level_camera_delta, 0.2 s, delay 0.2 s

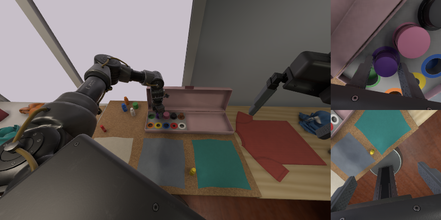R 255 183 143, 0 100 0, 87 0 -50, 110. L -49 613 525, 0 100 0, 48 0 -88, 46. Base. Head 30 47. Camera 1463, 0 73 68, 100 0 0

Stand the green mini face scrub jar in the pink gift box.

R500500500 L479449501500500500500 B500500500 E500501
